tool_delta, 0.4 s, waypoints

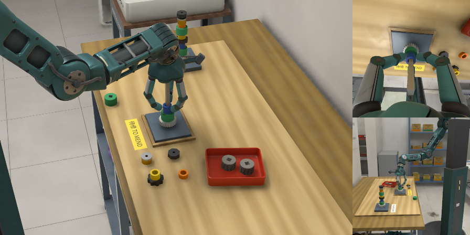R -23 865 1161, 0 100 0, -16 0 -99, 29, tips 0 -23 152, 19 11 152, -19 11 152. Base. Camera 962, 0 62 79, 100 0 0

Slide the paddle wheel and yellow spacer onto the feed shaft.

R500500495500500500506t500498500i503502500m498501500 B500500500
